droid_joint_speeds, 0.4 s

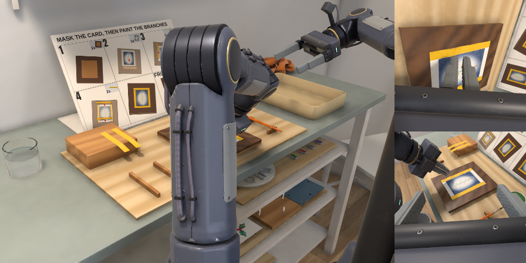R joints 16 28 -5 54 49 104 85, 529 -260 222, 11 91 -41, 99 -13 0, 110. L joints -51 33 -7 93 -52 60 -4, 496 -13 71, 58 20 -79, 75 26 61, 6. Torso joints 344. Base. Camera -265 373 506, 81 -37 -45, -41 -91 3

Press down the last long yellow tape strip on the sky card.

[0.00, 0.00, 0.00, 0.00, 0.00, 0.00, 0.00, 0.00, 0.36, 0.22, -0.03, -0.43, 0.05, -0.14, -0.41, 0.93, 0.000, 0.000, 0.000, 0.000]
